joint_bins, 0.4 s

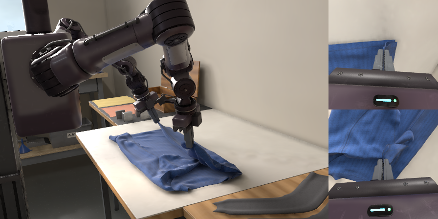R joints 115 34 -124 113 -49 6 -143, 468 -79 916, 14 22 -97, 74 62 25, 2. L joints -44 117 13 102 -34 -1 34, 524 428 875, 40 2 -92, 92 3 40, 3. Torso joints 710. Base. Camera 9 -1168 1307, 32 92 -22, 94 -34 -8

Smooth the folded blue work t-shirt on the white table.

120 142 117 149 148 100 100 0 132 114 119 138 139 111 119 14 128 128 128 128
